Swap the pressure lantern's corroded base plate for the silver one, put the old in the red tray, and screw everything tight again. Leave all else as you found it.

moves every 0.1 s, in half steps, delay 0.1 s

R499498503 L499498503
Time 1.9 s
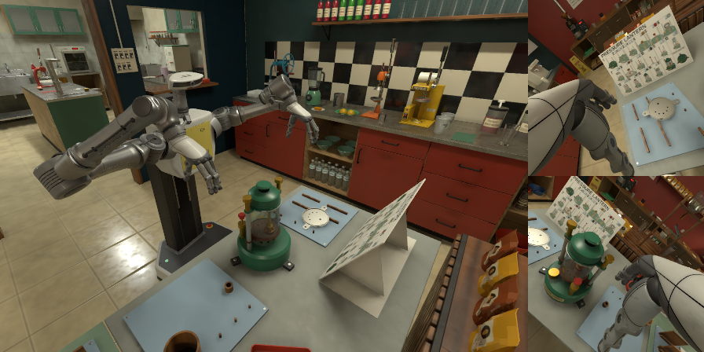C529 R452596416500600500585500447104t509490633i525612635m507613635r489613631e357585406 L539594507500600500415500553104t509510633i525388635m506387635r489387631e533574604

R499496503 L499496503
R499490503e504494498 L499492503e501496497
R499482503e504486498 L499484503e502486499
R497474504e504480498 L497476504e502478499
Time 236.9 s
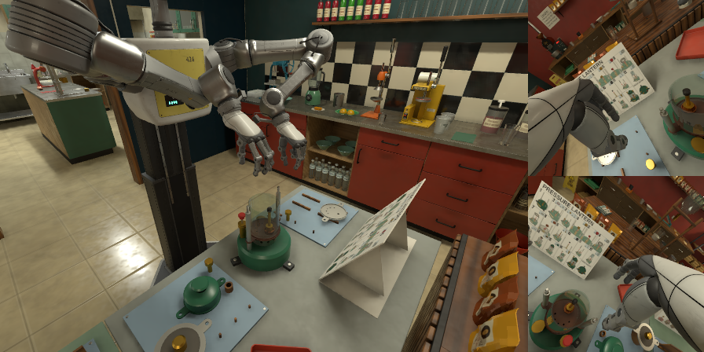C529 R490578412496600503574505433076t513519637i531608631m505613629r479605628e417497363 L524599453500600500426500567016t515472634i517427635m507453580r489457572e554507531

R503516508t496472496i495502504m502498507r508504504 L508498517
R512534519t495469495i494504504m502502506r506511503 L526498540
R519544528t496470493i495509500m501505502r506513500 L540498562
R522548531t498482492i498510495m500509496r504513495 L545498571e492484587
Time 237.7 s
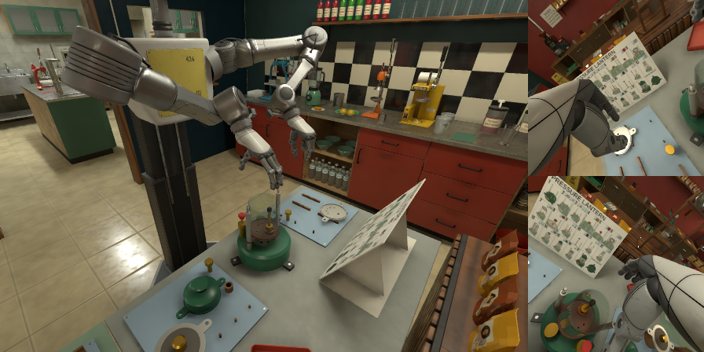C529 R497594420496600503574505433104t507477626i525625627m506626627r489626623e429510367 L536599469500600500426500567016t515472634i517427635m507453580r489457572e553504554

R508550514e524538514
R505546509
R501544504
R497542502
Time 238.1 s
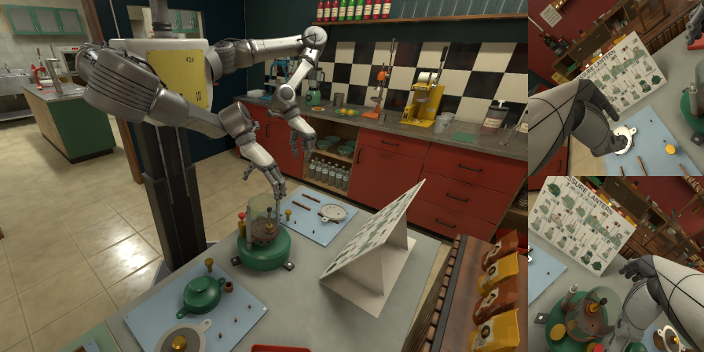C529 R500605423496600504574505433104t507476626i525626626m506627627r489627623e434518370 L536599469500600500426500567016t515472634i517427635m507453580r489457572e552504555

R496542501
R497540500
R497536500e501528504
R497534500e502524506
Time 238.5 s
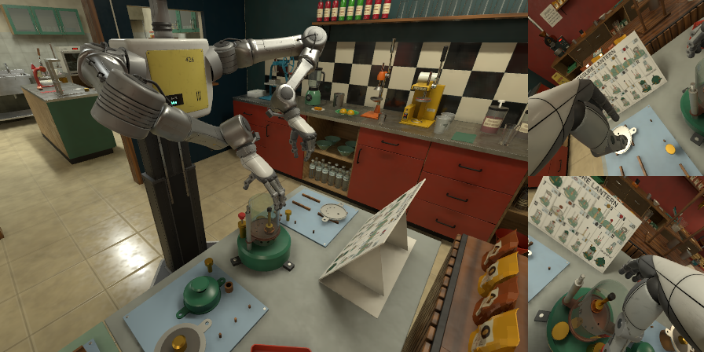C529 R500615423496600503574505433104t507476626i525626626m506627627r489627623e435527371 L536599469500600500426500567016t515472634i517427635m507453580r489457572e552504555

R496530501e501522504
R496522501e500518503
R497510500e501508502
R497502500
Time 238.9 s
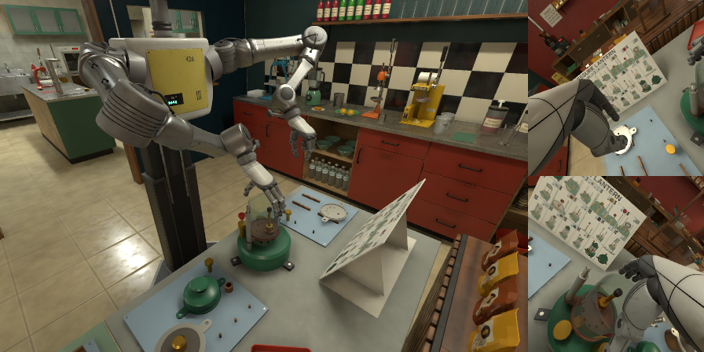C529 R500621423496600503574505433104t507476626i525626626m506627627r489627623e435531372 L536599469500600500426500567016t515472634i517427635m507453580r489457572e552504555

hold
hold
Rt500500501i501496503m500497504r499497503
Rt501510505i501490504m500493503r499491504
Rt502516507i503490504m501491503r499490504
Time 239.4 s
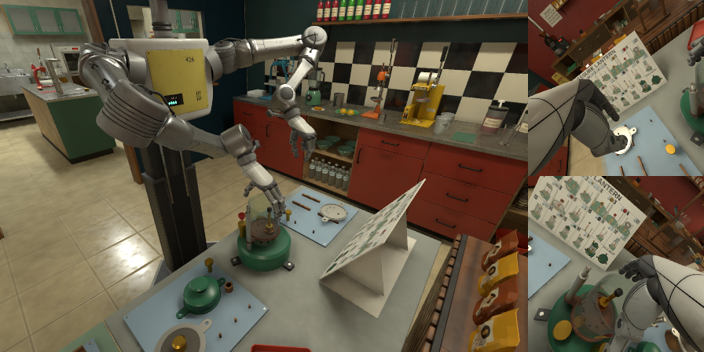C529 R500621423496600503574505433104t507476626i525626627m506627627r489627623e435531372 L536599469500600500426500567016t515472634i517427635m507453580r489457572e552504555

Rt501509504i505490504m502493503r499490503
Rt502513504i504490503m501490502r497490503
Rt503519505i503490503m499490502r495490502
Rt503521505i500490502m496490501r496490502
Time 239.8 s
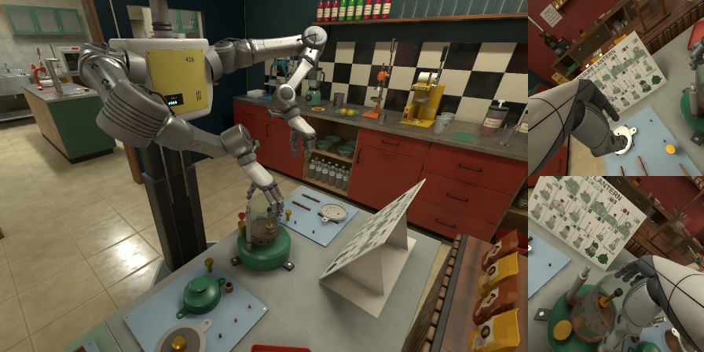C529 R500621423496600504574505433104t509489632i530612632m508616632r487614628e435531372 L536599469500600500426500567016t515472634i517427635m507453580r489457572e552504555

Rt504525503i495497502m499496503r496490501
Rt504525503i495491502m500492502r497490501
Ri496489502m502490501r497490501
Rt503520502i498486502m502488501r497490501
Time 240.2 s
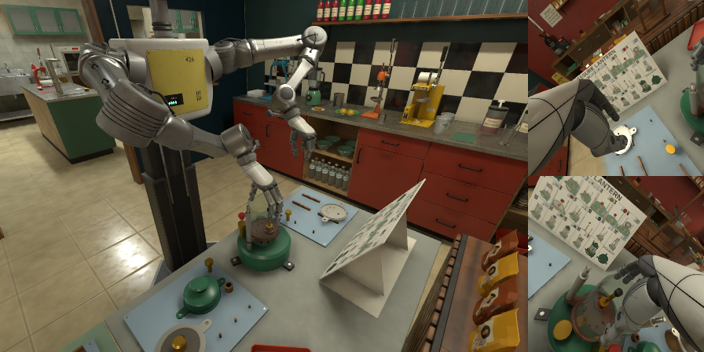C529 R500621423496600504574505433097t510500636i528611633m505615633r480608629e435531372 L536599469500600500426500567016t515472634i517427635m507453580r489457572e552504555

Rt502518502i499490502r498490501
Rt502518502m501489501r500491501
R496492501t502519502i499491501m501490500
R497484502498500501500t501519502r502493501
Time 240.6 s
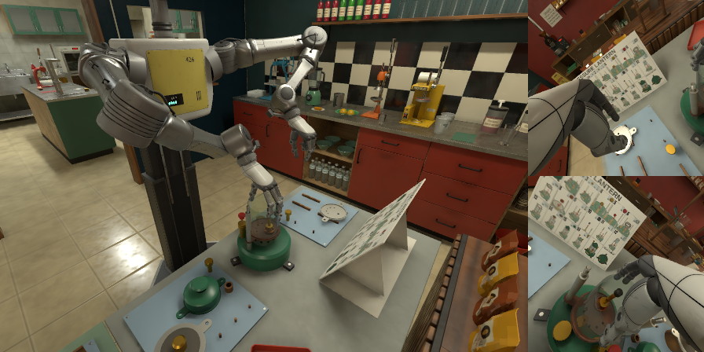C529 R500621423496600503574505433097t510498635i528609633m506614633r477606629e435531372 L536599469500600500426500567016t515472634i517427635m507453580r489457572e552504555

R500480503496500501500
R501482504494500502500
R502484506494500502500
R501482504494500502500
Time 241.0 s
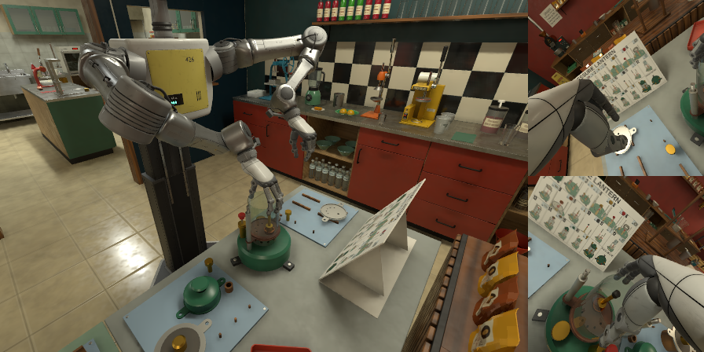C529 R500618423495600501574504433097t510498635i529609633m506613633r477605630e437529373 L536599469500600500426500567016t515472634i517427635m507453580r489457572e552504555

hold
hold
R497496500
hold
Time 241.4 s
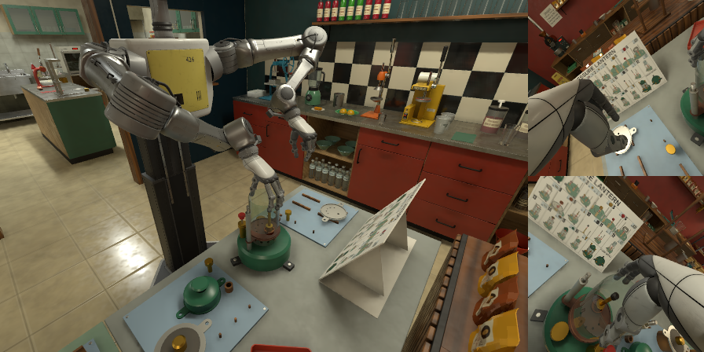C529 R500616424494600498574503433097t510498635i529609633m506613633r477605630e439528374 L536599469500600500426500567016t515472634i517427635m507453580r489457572e552504555

hold
hold
R497496502
hold
R498498501
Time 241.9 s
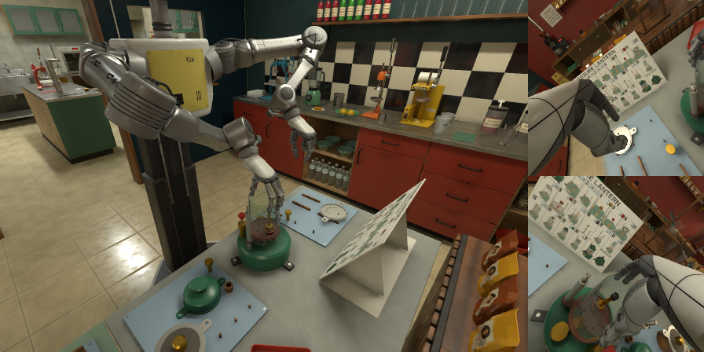C529 R500616424494600498574503433097t510498635i529609633m506613633r477605630e439528374 L536599469500600500426500567016t515472634i517427635m507453580r489457572e552504555

hold
hold
hold
R496478501
R496462501e502474499
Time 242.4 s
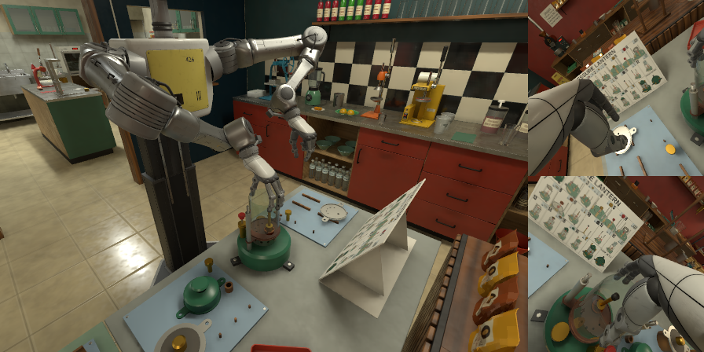C529 R501616424494600498574503433097t510498635i529609633m506613633r477605630e439528375 L536599469500600500426500567016t515472634i517427635m507453580r489457572e552504555

R497456500e500466497
R497454500e502468499
R497452500e502468499
R496454501e500466497
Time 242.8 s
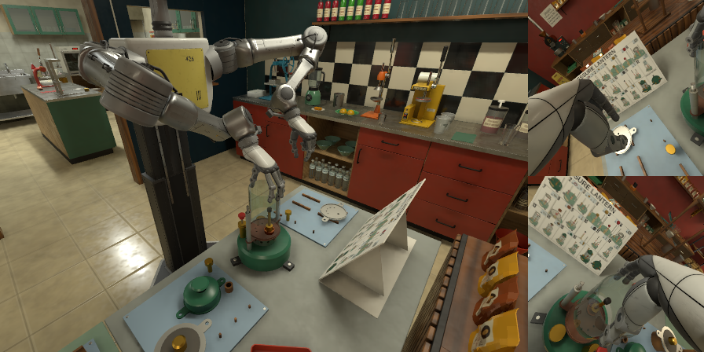C529 R501606424494600498574503433097t510498635i529609633m506613633r477605630e439522374 L536599469500600500426500567016t515472634i517427635m507453580r489457572e552504555

R497454500
R497452500
R497450500
R494446499
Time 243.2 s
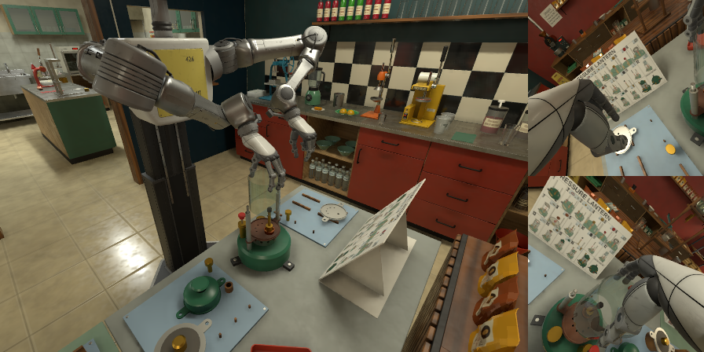C529 R501597424494600498574503433097t510498635i529609633m506613633r477605630e438514373 L536599469500600500426500567016t515472634i517427635m507453580r489457572e552504555

R493426498e490442500
R483412491e475430491
R447428460e436442469
R414458435e401464450
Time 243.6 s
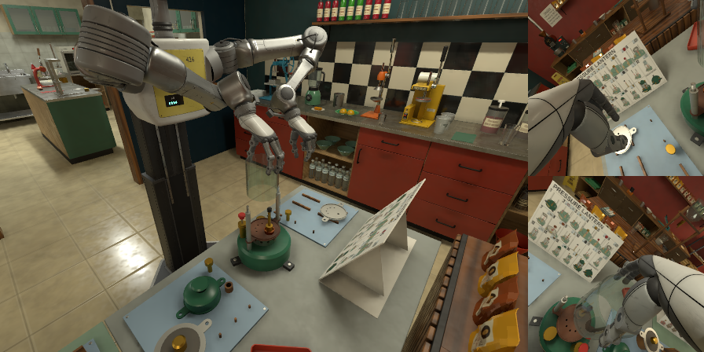C529 R498581422495600498574503433097t510498635i529609633m506613632r477605630e434503371 L536599469500600500426500567016t515472634i517427635m507453580r489457572e552504555

R427484445
R460496471
R480502487498500501500
R485502491
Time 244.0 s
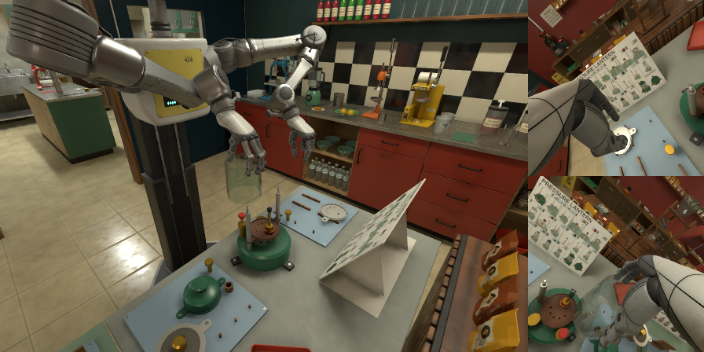C529 R485578412495600498574503433097t510498635i529609633m506613632r477605630e418498363 L535599468500600500426500567016t515472634i517427635m507453580r489457572e552504555

R483500491
R477500487
R476500486e481496495
R478500484e484480499
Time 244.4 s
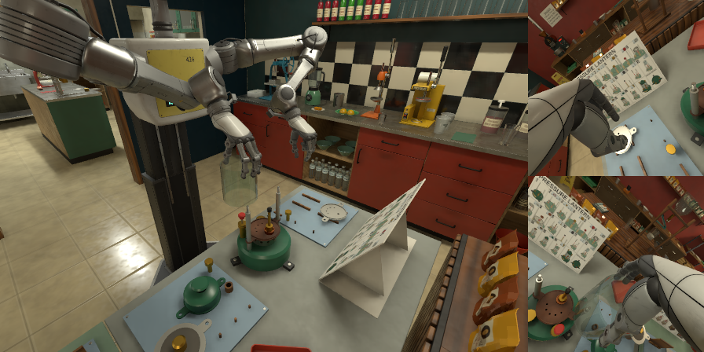C529 R482579410494600498574503433097t510498635i529609633m506613632r477605630e413499361 L536599469500600500426500567016t515472634i517427635m507453580r489457572e552504555

R484500489e493456508
R490506503502496499500e525392542
R484502495500498500500e545324584
R477492480498504501500e536338593
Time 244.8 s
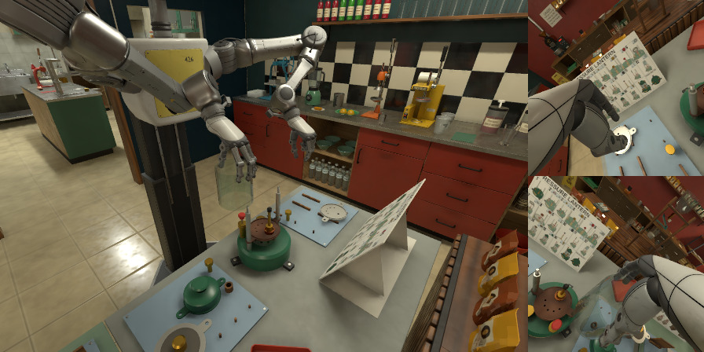C529 R479581408495600498576502435097t510498635i529609633m506613633r477605630e414487365 L536599468500600500426500567016t515472634i517427635m507453580r489457572e552504555

R476492478e522394574
R460508468e512438549
R460514465e500472520
R477508480e497496502
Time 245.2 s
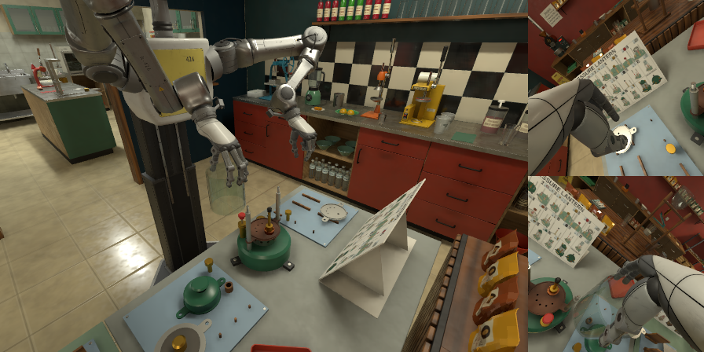C529 R472582401495600498574502433097t510498635i529609633m506613632r477605630e418460380 L536599469500600500426500567016t515472634i517427635m507453580r489457572e552504555

hold
hold
R499496506498500501500
hold
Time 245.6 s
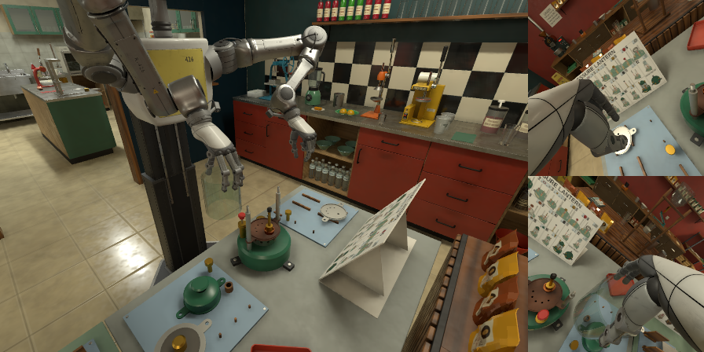C529 R471582400494600498574503433097t510498635i529609633m506613632r477605630e418460380 L536599469500600500426500567016t515472634i517427635m507453580r489457572e552504555

hold
R488508481e483518478 L485498484
R479518463e463538455 L472498464
R467530444e441556440 L456498440
